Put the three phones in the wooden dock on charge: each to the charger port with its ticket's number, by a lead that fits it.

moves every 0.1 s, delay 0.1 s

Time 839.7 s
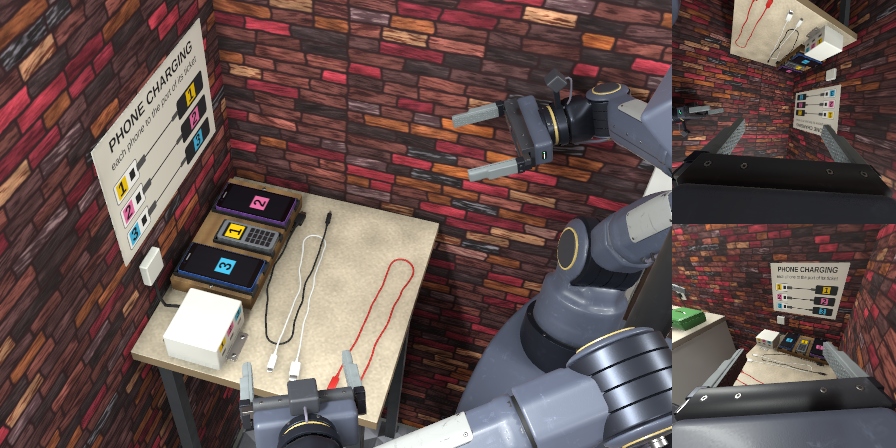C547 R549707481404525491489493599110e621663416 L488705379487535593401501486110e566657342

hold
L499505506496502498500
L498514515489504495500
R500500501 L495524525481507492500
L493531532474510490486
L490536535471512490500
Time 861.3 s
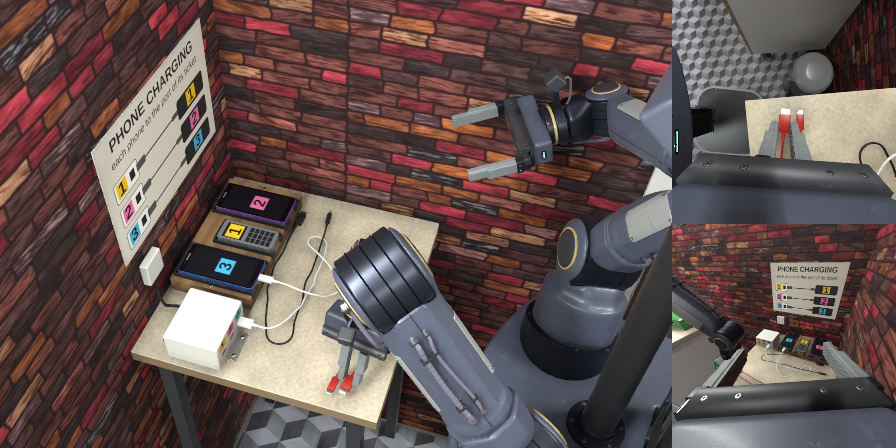C547 R549707481404525491489493599110e621664416 L504781421484595473414500551016e513669383

L470489514500536500500
L468493515500536500500e491504489
L467496516500536501500e488506489
L465500516500536501500
L466502516500536500500
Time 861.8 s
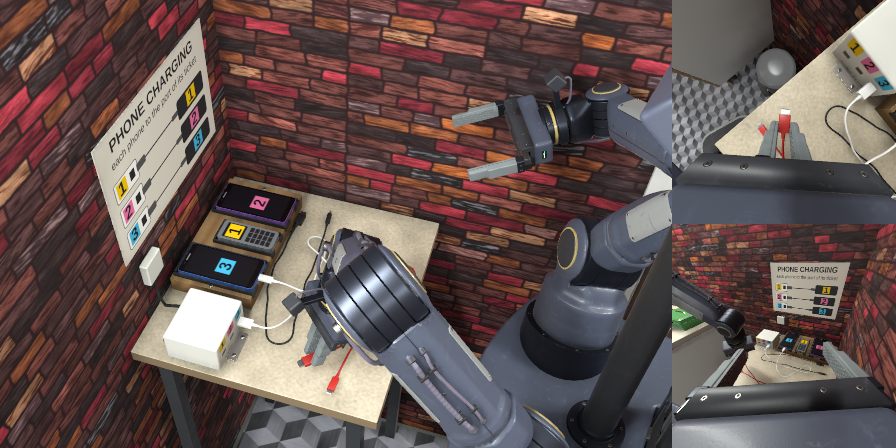C547 R549707481404525491489493599110e621663416 L488776428471595487460500592016e510670376

L467504515500535500500
L468505515501534500500
L469507514501529501500
L471508512500523501500
L477508510500513500500
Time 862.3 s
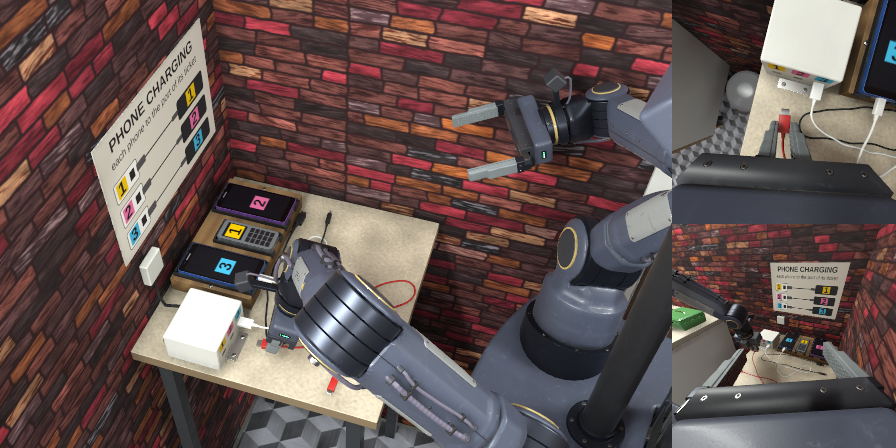C547 R549707481404525491489493599110e621663416 L471779436469595506518500598016e502675372

L483507507500505500500
L492503503
hold
hold
hold
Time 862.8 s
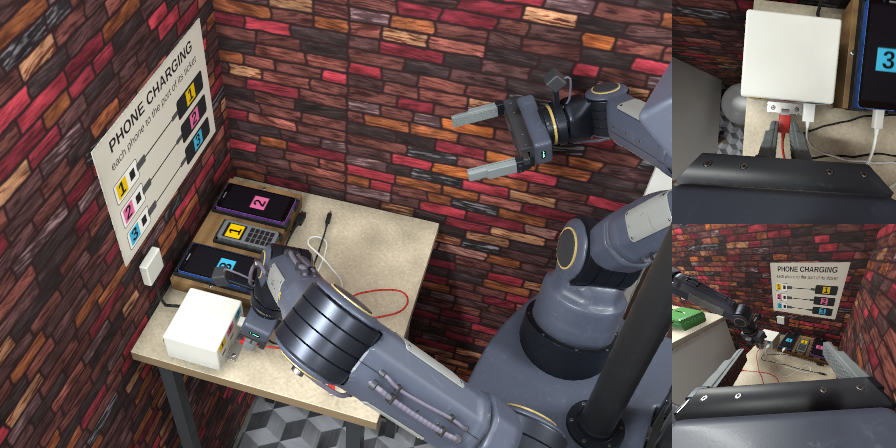C547 R549707481404525491489493599110e621663416 L463782440470595509530500595016e498680373

L501500500
hold
hold
hold
L499499500
L497499501500501500500
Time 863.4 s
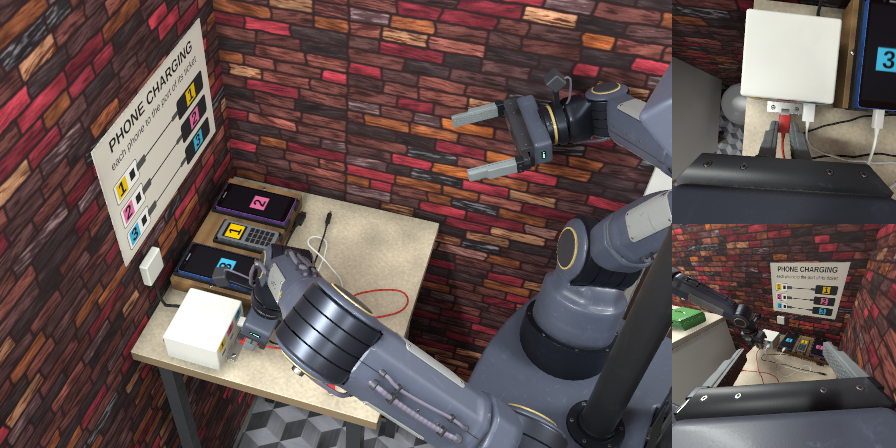C547 R549707481404525491489493599110e621663416 L463782440470595509530500595016e498680373

L495499502
L494499502
L493499502
L491499502
L489499503e494507500
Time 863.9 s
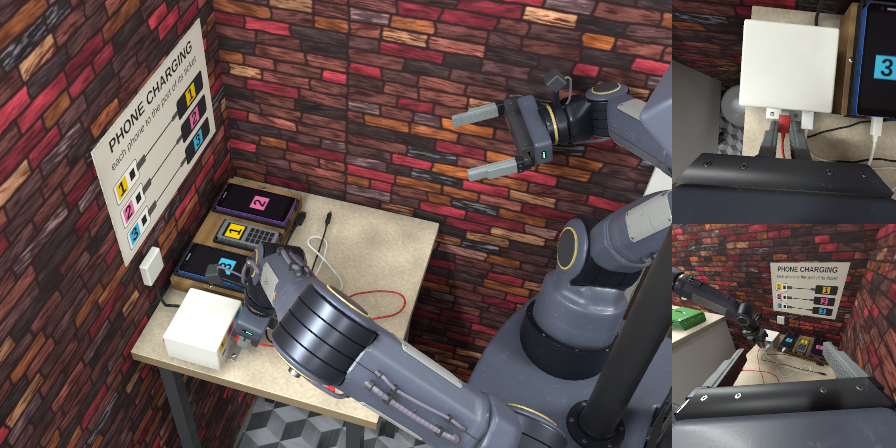C547 R549707481404525491489493599110e621663416 L460782441471595509531500595016e496681374

L487500504
L488500504
hold
L496499501
L500499500
